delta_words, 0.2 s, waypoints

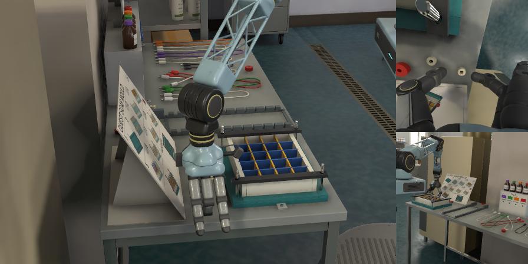R 0 831 1260, 1 100 -5, 18 -5 -98, 53, tips 0 -47 173, 30 121 161, 0 29 161, -30 121 160. Base. Camera 1736, -1 44 90, 100 2 0

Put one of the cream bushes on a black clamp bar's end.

R right 0 tipaway 0 close 11t500511485i500504496m500497499r500503497 B500500500
